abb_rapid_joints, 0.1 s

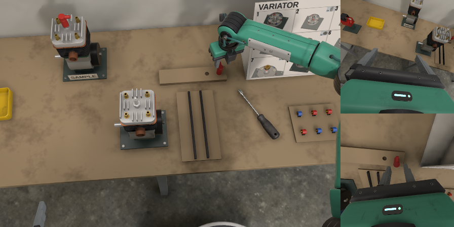R joints 102 45 -115 71 -76 77 37, 704 -399 88, 0 0 -100, -25 -97 0, 36. L joints 50 58 -6 124 -105 95 20, 546 351 363, 72 -29 -64, -38 -93 -1, 110. Torso joints 555. Base. Camera 305 87 1113, 31 -20 -93, -55 -83 -1
T_ROB_R: MoveAbsJ [101.7,45.3,-115.3,71.4,-76.3,76.6,36.9], vmax, fine, tool0;
T_ROB_R: g_MoveTo 35.6;
T_ROB_L: MoveAbsJ [50.5,58.4,-6.0,124.0,-104.8,95.0,20.1], vmax, fine, tool0;
T_ROB_L: g_MoveTo 110.0;
Set_torso [554.8];
Set_base [0.0,0.0,0.0];

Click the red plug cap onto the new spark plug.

T_ROB_R: MoveAbsJ [101.6,45.3,-115.3,71.5,-76.4,76.4,37.0], vmax, fine, tool0;
